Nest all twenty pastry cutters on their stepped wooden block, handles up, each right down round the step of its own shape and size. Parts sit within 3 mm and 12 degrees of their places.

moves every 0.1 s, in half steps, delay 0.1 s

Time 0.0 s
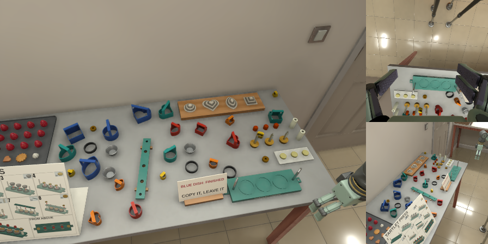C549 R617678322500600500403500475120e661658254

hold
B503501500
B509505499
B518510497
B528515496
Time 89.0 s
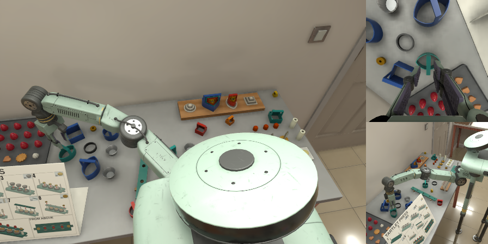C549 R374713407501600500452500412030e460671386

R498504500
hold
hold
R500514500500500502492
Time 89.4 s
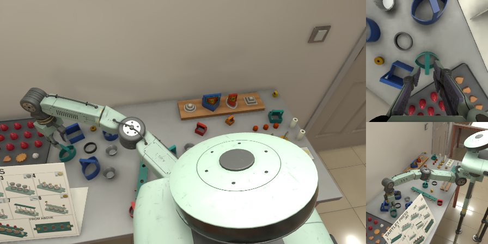C549 R374714407500600500451500413030e459672386

R500526500e512506514
R500532500e508506512
R500528500
R500520498
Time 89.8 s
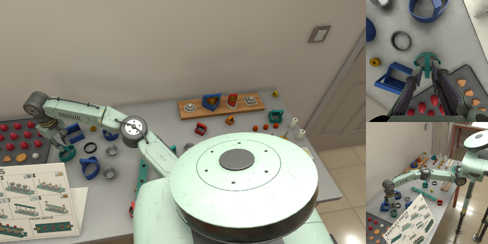C549 R374720406500600500452500413022e461673389

R500512500500500500488
hold
R500502500500496500500
hold
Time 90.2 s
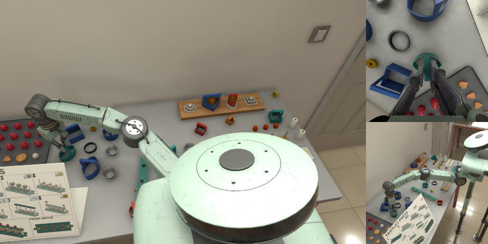C549 R374721406500600500452500412012e462674389

hold
R500486500
R500468500
R502442500
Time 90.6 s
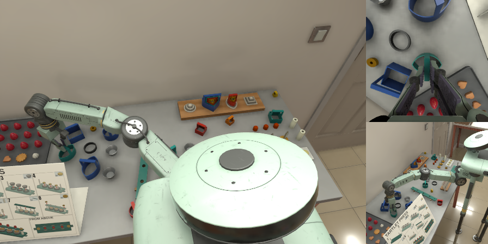C549 R374718407500600500453500412012e461673388

R508426502
R532422509500496500500
R557426518500490500500e551454526
R583444527500488500500e582458551
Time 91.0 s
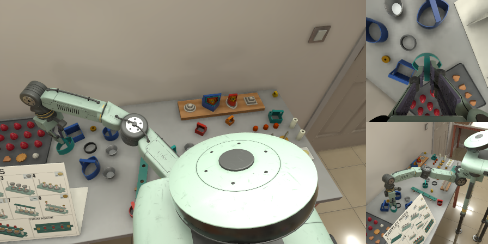C549 R380703408499600500456500410012e465665389

R597462529500488498500e600468557
R607472532500488498500e608476558
R605474532498488500500e604480548
R601474529498490500500e597484537
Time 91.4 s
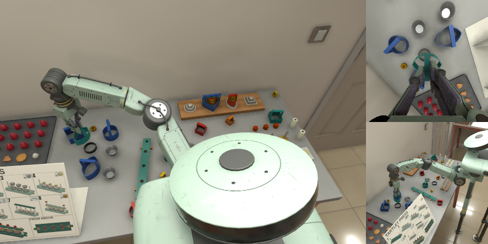C549 R401696415499600501464500407012e487659401

R599476529498490498500e591486529
R583484523498490498500e575492521
R565494520500492498500e562496514
R542506513
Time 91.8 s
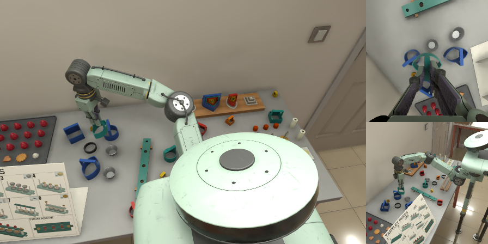C549 R419692420500600501470500405012e504657406

R522512507498498500500
R508510502498498500500
hold
hold
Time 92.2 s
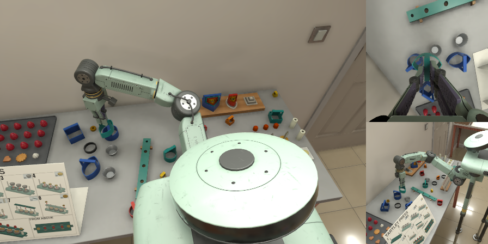C549 R421694421499600500472500404012e507658407

hold
B500497500
B500493500
R502500500 B500488500
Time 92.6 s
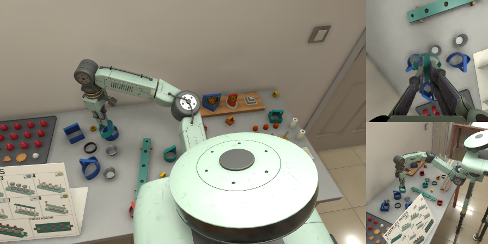C549 R422694421500600500472500404012e508658407

B500483500
B500478500
B501474499
B501469499
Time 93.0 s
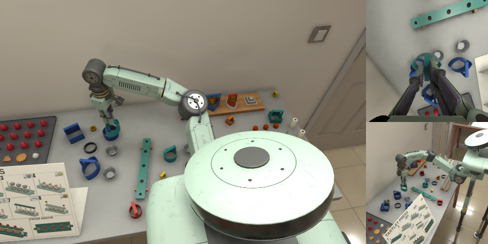C549 R431694423500600500471500404012e517658409

B501466499
B500462500
B500461500
B500458499
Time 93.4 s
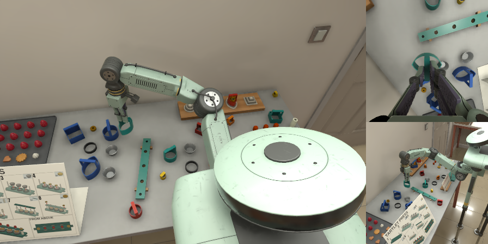C549 R446694426500600500471500404012e532658412

B501457499
B501456499
B501455500
B500455499
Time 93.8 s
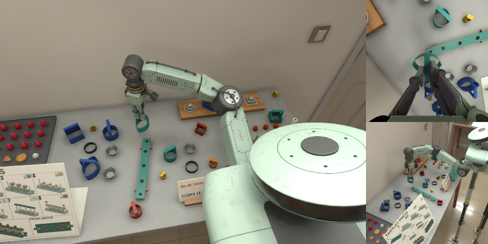C549 R465694430500600500471500404012e550658415

B500456499
B500457499
B501460500
B501462500
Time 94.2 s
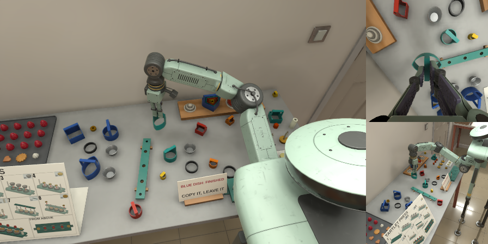C549 R483694434500600500471500404012e568658419

B500466499
B500470499
B500473500
B501477500
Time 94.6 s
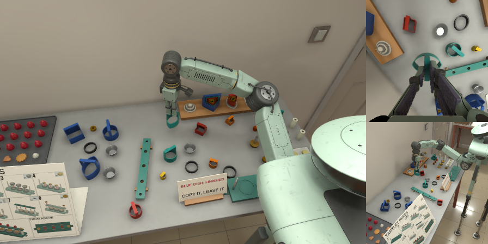C549 R496694436500600500471500404012e582658421

B500481500
B500487499
B500492500
hold
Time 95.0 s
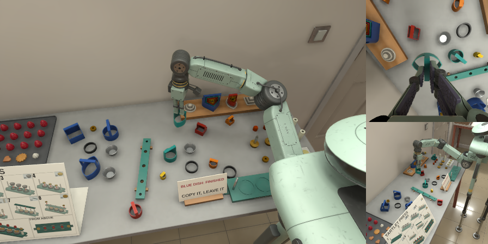C549 R502694437500600500471500404012e588658422

hold
hold
hold
hold
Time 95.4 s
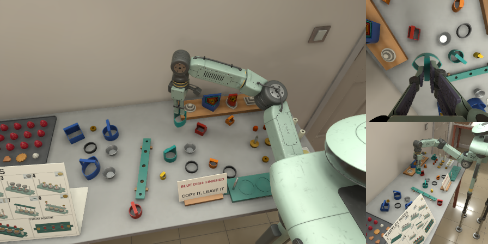C549 R502694437500600500471500404012e588658422

R502484502
R510470506
R531468521500494500500
R557476542500490500500
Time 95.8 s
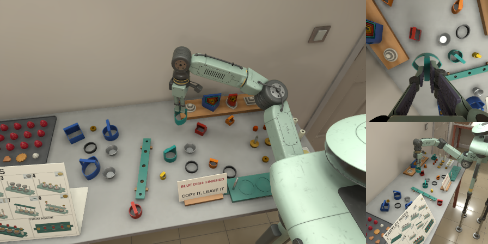C549 R505689439500600500472500404012e589657422

R576486557500486500500e558500506
R590494565500484500500e568502506
R594498567500482500500e572506504
R594500567500482500500e564510504
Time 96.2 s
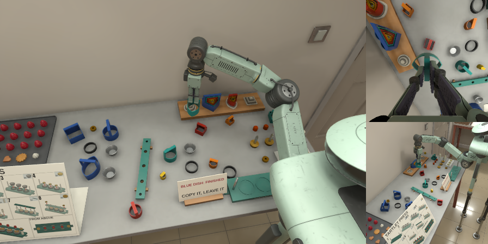C549 R522687452499600500483500401012e602658423

R592502567500484500500e560512502
R592502569500484498500e550512502
R594500569500482498500e548510500
R592500567500482500500e544508498
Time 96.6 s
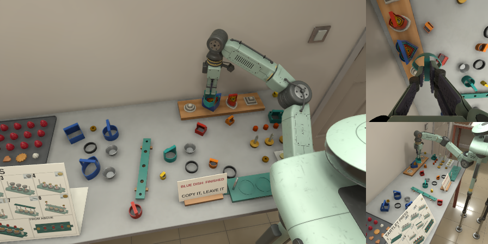C549 R542687467499600499496499400012e614660424

R592500565500484500500e540508495
R594502567502484498500e534508495
R590508565502484498500e528510497
R582516561500484500500e522514501
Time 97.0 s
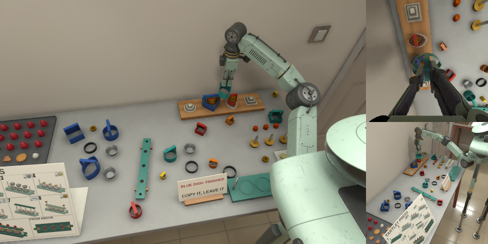C549 R561688481499600500508500400012e621662423

R566530548500486500500e524520503
R545540534502488500500e524522503
R523540519502492498500e518522503
R510528506502496498500e512514502
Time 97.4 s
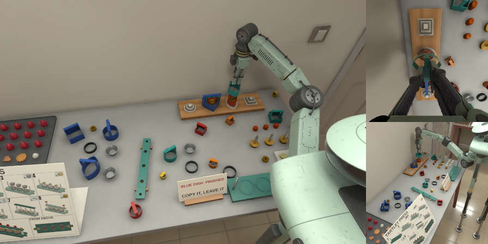C549 R571695489499600500516500401012e625666424

R500514500500498500500e506506500
R500506500
R500500500500500500500
hold
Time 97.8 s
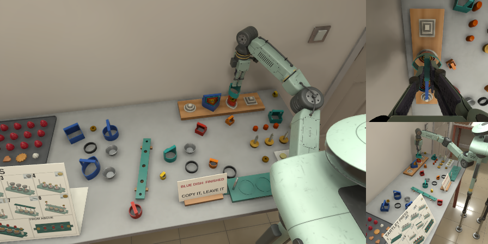C549 R572697489499600500517500401012e626667424

R500502500
R500518500
R500536500
R500546500
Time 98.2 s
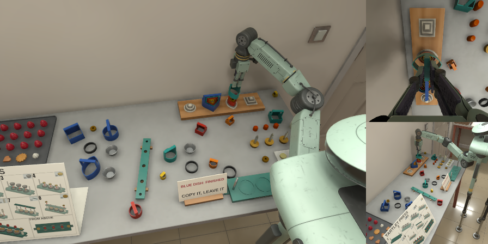C549 R572701489500600500517500401012e628669424

R498548500
R498546500
R500540500e512516500
R502532500
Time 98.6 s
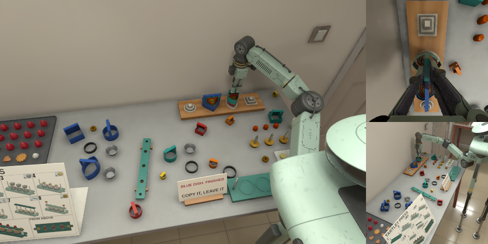C549 R571710489499600500517500401012e630674425

R502522500
R498518500
R498512500
hold
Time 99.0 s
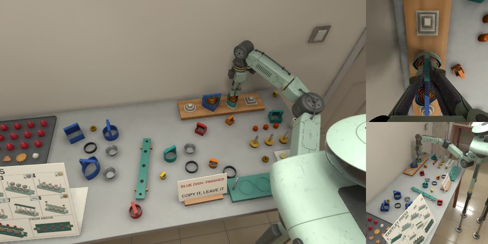C549 R571714489499600500517500402012e631676425

R502500500500500500497
hold
R500500500
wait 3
R500500500500500500510
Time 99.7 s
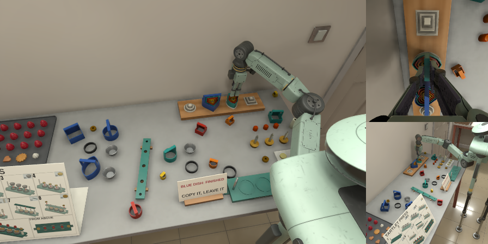C549 R571714489499600500517500401012e631676425

hold
hold
hold
hold
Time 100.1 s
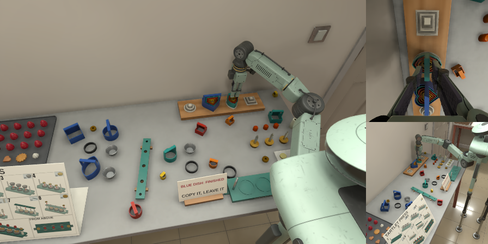C549 R571714489499600500517500401022e631676425

hold
R500486500500500500508
R504472502500502500500
R516464505502510500500
R530468509502520500500
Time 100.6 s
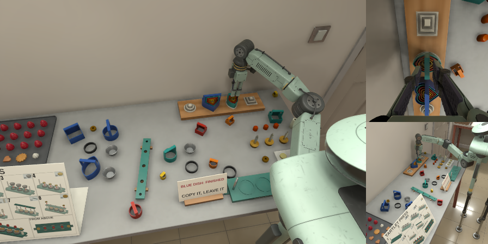C549 R572711489499600500516500401030e631674425

R544478514502530500500e518486489
R551490516502534500500e524490487
R559500518504538502500e533494485
R559508518504538502500
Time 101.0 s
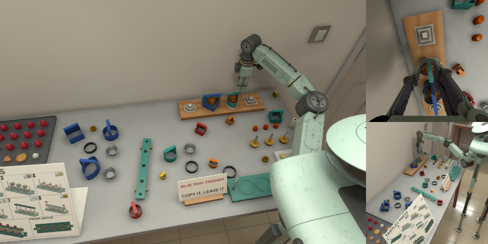C549 R581707492499600502495502400030e636672422

R559510518504538502500
R557512516502538502500
R557514516502538502500
R559514518504538502500
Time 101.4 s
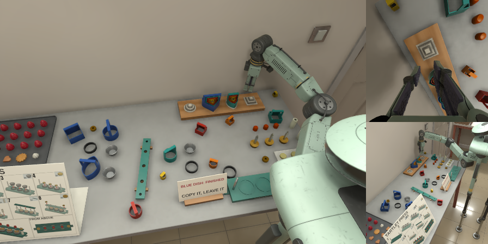C549 R593709496498600504467503406030e642674420

R557512518504538502500e524500489
R555512518502536502500e523498485
R557514516502536502500
R557514518504538502500
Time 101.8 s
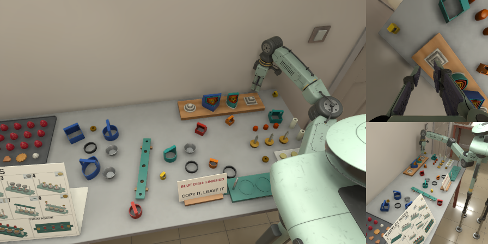C549 R606712500498600507443504418030e647675417

R559514518504540502500
R557512516504538504500
R555514516504536504500
R557514518504536504500
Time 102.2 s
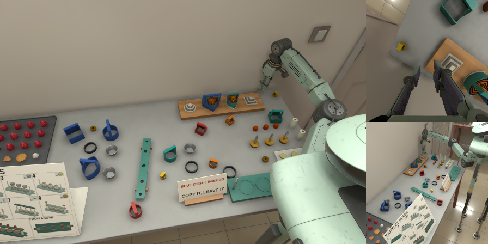C549 R618714503498599510422504437030e651677415

R555514518502536504500e510502492
R555516518502538504500
R553518516504536504500
R550522514504534504500
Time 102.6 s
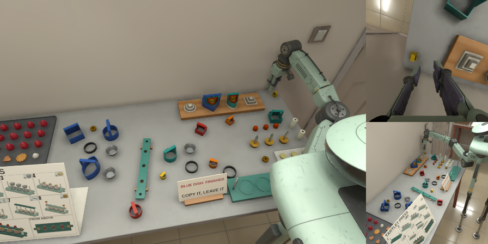C549 R629718507498599512408503461030e653678414

R540524511502530504500
R528524509502524504500
R516520505502516502500
R508514502500510500500
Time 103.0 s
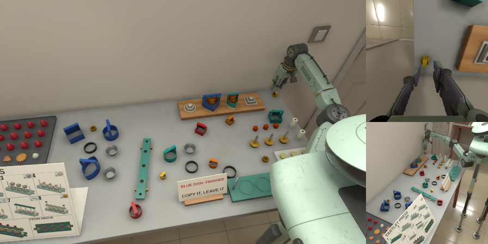C549 R637723509497599514402500480030e655682414

R502508502500506500500
hold
hold
R500498498
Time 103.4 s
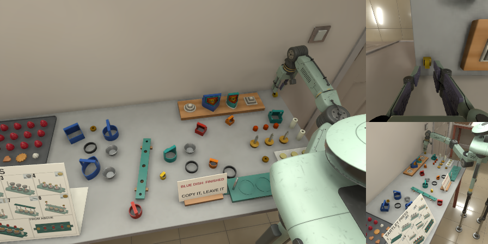C549 R638724510497599514401500483030e655682414

hold
hold
R500514500500500500492
R498526502
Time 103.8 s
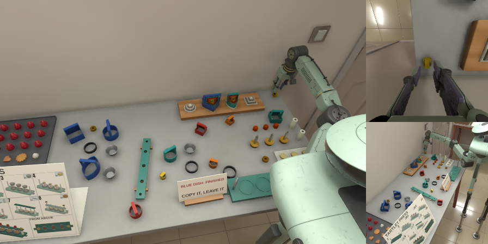C549 R638724509497599515401500483030e656683414

R500532500500502500500e506510498
R500528500
R500520500
R498514500500500500488
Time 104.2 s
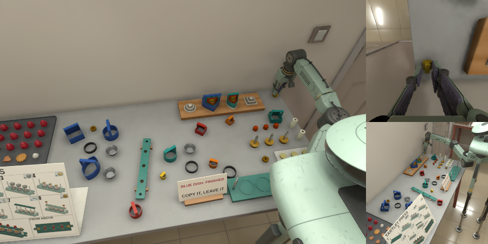C549 R638730510498599515401500484022e657685413

R500506500500498500500
R500502500500496500500
R500500500500496500500
hold
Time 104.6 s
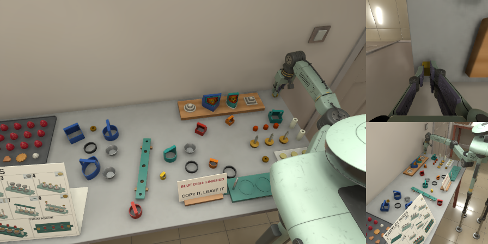C549 R638731510497599515402500483012e657685413

hold
R500484500
R500464500
R496440500
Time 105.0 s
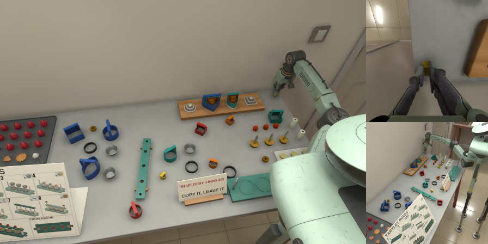C549 R638728510497599515402500482012e656684413

R492430498500498500500
R482444493500484500500e490468500
R474470489500468500500
R468488487500460500500
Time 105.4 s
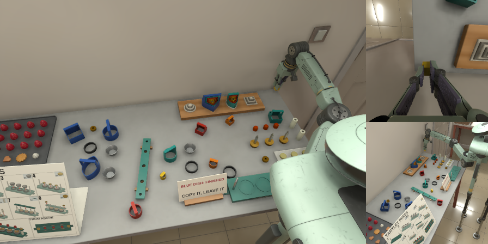C549 R634717508496599514404500471012e654678414

R464496487500460500500
R463498485500460500500
R465496485500460500500
R466496487498462500500
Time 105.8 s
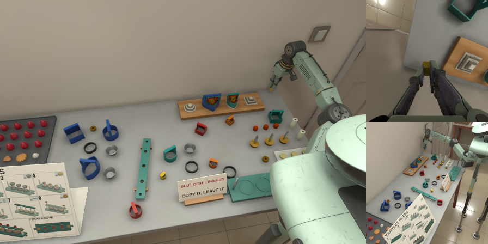C549 R627716505492599513417500445012e655679413

R464496487498462500500e496498500
R462496487500460500500e496498504
R465494485500460502500e498496500
R465496485500460502500
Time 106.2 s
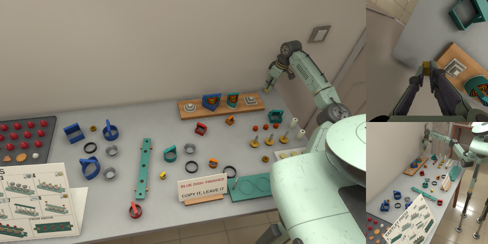C549 R619715502489599510436500424012e654679414

R462496487500460500500
R462496487500462500500
R465496485498460500500
R465496485498460500500
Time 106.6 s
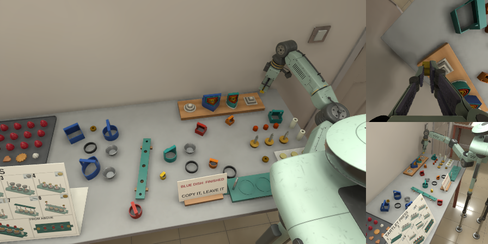C549 R612714499486599506460500408012e653680415

R464496487500460500500
R464498487500462500500e490498506
R465498485500462502500e492496504
R465498485500460502500
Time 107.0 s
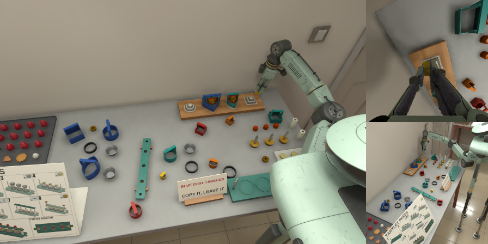C549 R604714496485599502488500401012e650679417

R468500487500462500500
R474506491500468500500
R482514493500474500500
R492516496500482500500
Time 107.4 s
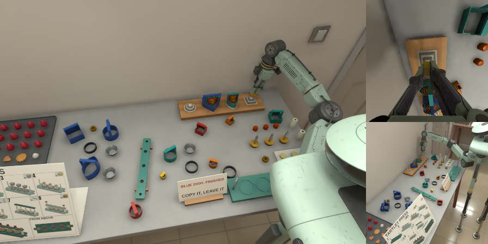C549 R599715494485599498512500401012e648681418

R498512500500488500500
hold
hold
hold
